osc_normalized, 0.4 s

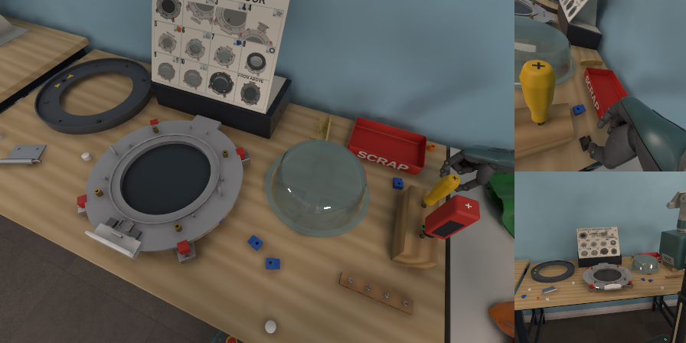R 535 -442 893, -11 18 -98, 84 54 0, 16, tips 15 25 124, 15 68 125, 6 43 74, -10 40 66, -22 39 60. Base. Camera 125 3 1440, 56 8 -82, 13 -99 0

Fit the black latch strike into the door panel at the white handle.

[0.003, -0.072, -0.081, 0.234, 0.091, -0.600, 0.66, 0.000, 0.000, 0.000, 0.000, 0.000, 0.000, 0.000, 0.000, 0.000, 0.000, 0.000, 0.000, 0.000, 0.000, 0.000, 0.000, 0.000, 0.000]
